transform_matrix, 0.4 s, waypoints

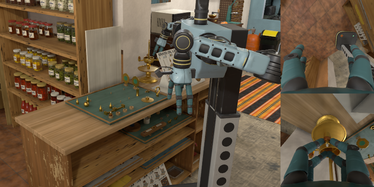R 91 -768 197, 35 -6 -93, 21 98 2, 11, tips 19 -14 130, 19 14 130, -19 5 128, -19 -5 127. L 262 428 336, 0 0 -100, 0 -100 0, 112, tips 19 66 131, 19 -66 131, -19 -66 131, -19 66 131. Base. Camera 552 1350 751, -15 -92 -37, -99 16 1
right matrix: -0.912 0.209 0.353 0.091 0.203 0.978 -0.055 -0.768 -0.356 0.021 -0.934 0.197; gripper: 0.011; thumb: 0.019 -0.014 0.130; index: 0.019 0.014 0.130; middle: -0.019 0.005 0.128; ring: -0.019 -0.005 0.127
left matrix: 1.000 0.000 -0.001 0.262 0.000 -1.000 0.001 0.428 -0.001 -0.001 -1.000 0.336; gripper: 0.112; thumb: 0.019 0.066 0.131; index: 0.019 -0.066 0.131; middle: -0.019 -0.066 0.131; ring: -0.019 0.066 0.131
base: 0.000 0.000 0.000

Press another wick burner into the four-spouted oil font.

right matrix: -0.913 0.209 0.351 0.091 0.203 0.978 -0.055 -0.767 -0.355 0.021 -0.935 0.197; gripper: 0.028; thumb: 0.019 -0.025 0.130; index: 0.019 0.025 0.131; middle: -0.019 0.018 0.129; ring: -0.019 -0.018 0.129
left matrix: 1.000 0.000 -0.001 0.262 0.000 -1.000 0.000 0.428 -0.001 0.000 -1.000 0.336
